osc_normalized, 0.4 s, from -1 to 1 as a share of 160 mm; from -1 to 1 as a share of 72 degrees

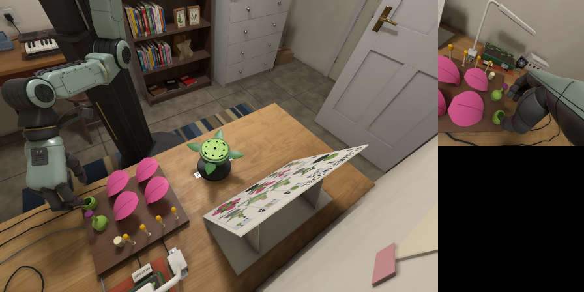R 178 -587 951, 1 1 -100, 36 -93 0, 50, tips 19 22 149, 31 90 150, 8 91 149, -13 48 80. Base. Camera 591 -754 1470, -10 62 -78, 98 21 4

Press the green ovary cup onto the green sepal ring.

[-0.047, -0.034, -0.241, 0.000, 0.003, -0.014, 0.14, 0.000, 0.000, 0.000, 0.000, 0.000, 0.000, 0.000, 0.000, 0.000, 0.000, 0.000, 0.000, 0.000, 0.000, 0.000]
